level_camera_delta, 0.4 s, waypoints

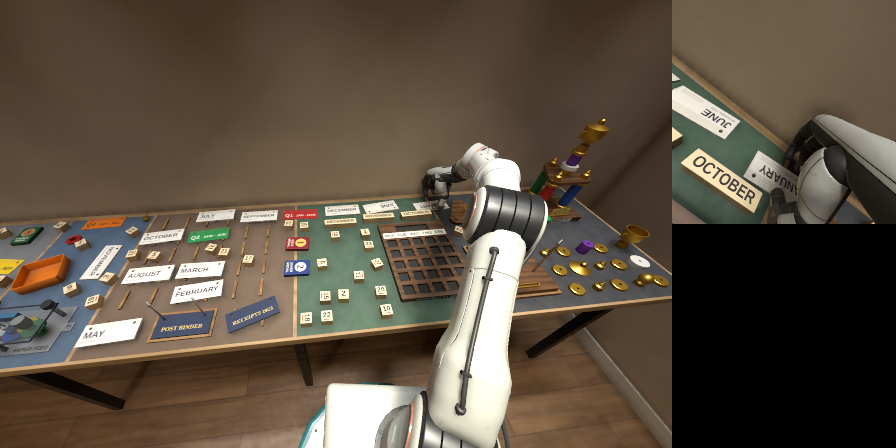R 383 641 796, 0 100 0, -17 0 98, 34, tips 22 28 162, 22 105 164, 9 62 106, -14 57 94, -30 55 85. Base. Camera 1433, 0 70 72, 100 0 0

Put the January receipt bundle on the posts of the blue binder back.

R497525500500500500501t500500498i500499499m500500500r499500500l501500500 B500500500
